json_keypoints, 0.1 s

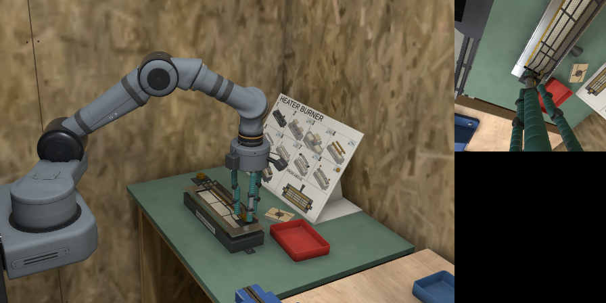R 560 -46 112, 0 0 -100, 28 96 0, 39. Base. Camera -110 -1090 826, 46 79 -40, 87 -49 3
{"arm": {"points": [559.0, -46.2, 232.2, 551.3, -74.3, 112.2, 567.9, -18.2, 112.2]}, "base": [0.0, 0.0, 0.000]}

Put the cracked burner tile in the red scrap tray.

{"arm": {"points": [568.9, -37.1, 250.7, 561.1, -87.8, 132.2, 582.9, 5.2, 129.5]}}
